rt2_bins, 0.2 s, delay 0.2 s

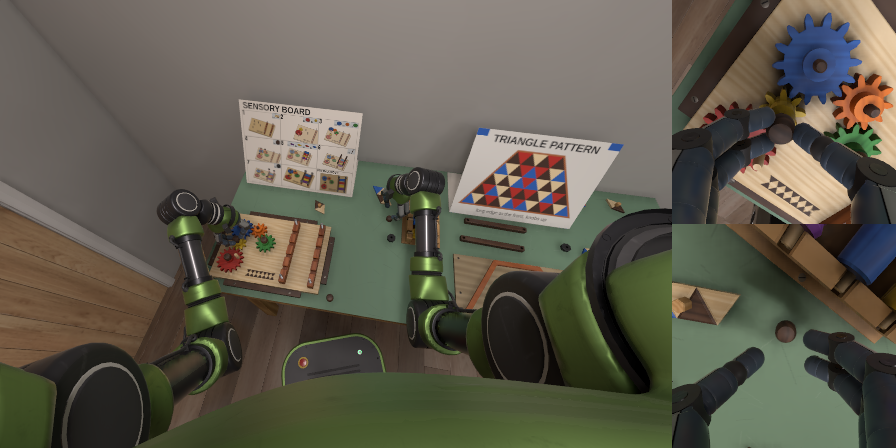R 544 -282 65, 0 0 -100, -92 -39 0, 31, tips 0 -24 145, 12 23 147, -12 23 146. L 519 247 72, -1 2 -100, 32 -95 -2, 13, tips 0 15 144, 12 -16 146, -12 -14 146. Base. Camera 98 -11 838, 48 -8 -88, -16 -99 0

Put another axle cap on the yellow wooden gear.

0 128 128 128 128 128 128 194 128 128 128 128 128 128 128 128 128 128 128 125 128 128 128 255 128 128 128 128 128 128 128 128 128 128 128 128
